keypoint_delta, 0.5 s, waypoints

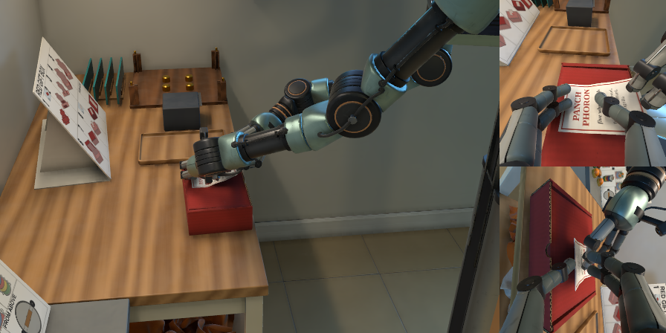R -35 727 1290, -69 48 -55, -52 -85 -9, 16, tips 0 -19 146, 12 14 146, -12 14 146. L -110 746 1275, -15 60 79, 99 3 16, 32, tips 0 26 146, 12 -25 146, -12 -23 146. Base. Camera 834, 0 50 87, 100 0 0

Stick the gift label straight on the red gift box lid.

R525499504505508500496494499t500496498i500505501m500505501 L503506499510501501496502499t500501500i500500500m500489503
